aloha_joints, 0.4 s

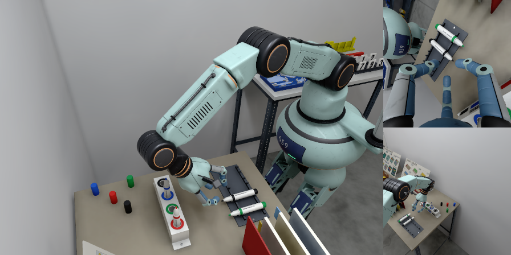R joints -10 53 62 10 94 14, 472 134 91, -61 8 -79, 78 -8 -62, 38, tips 0 -27 146, 24 14 147, -23 13 147. Torso joints 291. Base. Camera 772 593 759, -34 -70 -63, -90 44 0
[-0.177, 0.933, 1.082, 0.169, 1.648, 0.247, 0.26, 0.000, -0.027, 0.146, 0.024, 0.014, 0.147, -0.023, 0.013, 0.147, 0.291, 0.000, 0.000, 0.000]

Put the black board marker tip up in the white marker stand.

[-0.166, 1.015, 1.065, 0.197, 1.689, 0.248, 0.26, 0.000, -0.026, 0.146, 0.024, 0.014, 0.147, -0.023, 0.013, 0.147, 0.291, 0.000, 0.000, 0.000]
